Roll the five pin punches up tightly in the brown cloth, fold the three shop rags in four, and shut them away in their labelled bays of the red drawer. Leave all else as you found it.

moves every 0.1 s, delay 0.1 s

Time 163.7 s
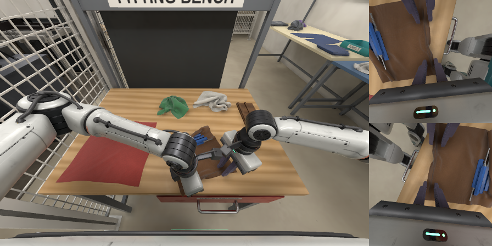C549 R540625296487599495466500594024e620557275 L509625284513599504534500406024e427550299 E500549

R499484503 L499483503
R499484505 L498484504
R496487520500500501500 L492487516
R494490535 L485490528501499499500
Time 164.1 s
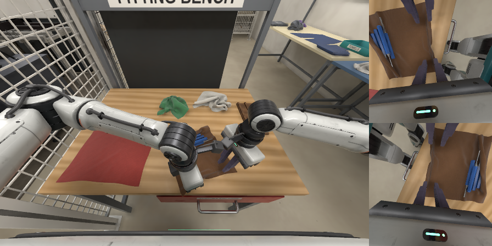C549 R540618299487599495466500594024e619554276 L508618287514599505534500406024e426546299 E500549

R493491542499500502500 L482491533
R492491543 L481491533500500498500
R493491543500500502500 L482491533500500498500
R493491543500500502503 L482492533501500498503
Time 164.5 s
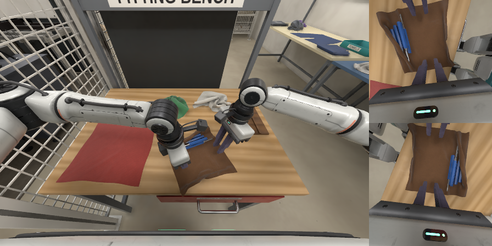C549 R536614317485599494465501594024e613553283 L500614301516599505535499406024e415543296 E500549

R493491543500500502500e479492518 L482492533e481492492
R493491543 L482491533501500499500e483492493
R494491543500500501500 L482491533501500499500e487494494
R494492540500500502500 L483492530501500498500
